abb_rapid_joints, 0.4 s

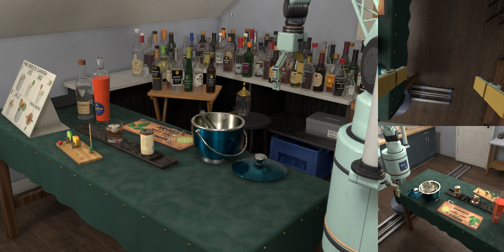R joints 42 48 93 0 39 -42, 657 -566 990, 0 0 -100, 0 -100 0, 176. Torso joints 236. Base. Camera -293 1053 1470, 65 -68 -35, -72 -70 1
MoveAbsJ [42.1,48.0,93.0,-0.2,39.0,-41.9], vmax, fine, tool0;
g_MoveTo 175.9;
Set_torso [236.3];
Set_base [0.0,0.0,0.0];

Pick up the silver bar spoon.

MoveAbsJ [42.2,48.1,92.9,0.1,39.1,-42.2], vmax, fine, tool0;
g_MoveTo 176.0;
Set_base [0.0,87.5,0.1];
